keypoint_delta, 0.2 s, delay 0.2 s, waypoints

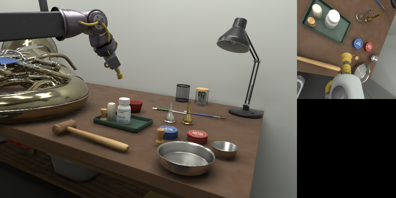R -84 100 776, 41 83 39, 84 -50 19, 40. Camera 303, 1 21 98, 100 -6 0

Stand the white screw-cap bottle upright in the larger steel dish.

R531502576447517448454545465
